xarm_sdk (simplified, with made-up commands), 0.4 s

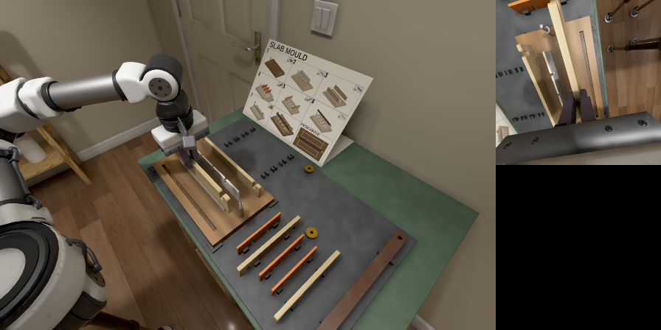R 542 165 176, 0 0 -100, -100 0 0, 9. Base. Camera 412 -240 596, 40 53 -74, 77 -64 -4
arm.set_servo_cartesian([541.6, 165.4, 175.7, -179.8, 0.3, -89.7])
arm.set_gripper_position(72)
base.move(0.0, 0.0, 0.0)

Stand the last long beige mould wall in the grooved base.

arm.set_servo_cartesian([506.0, 202.6, 119.6, -180.0, 0.3, -89.7])
arm.set_gripper_position(2)
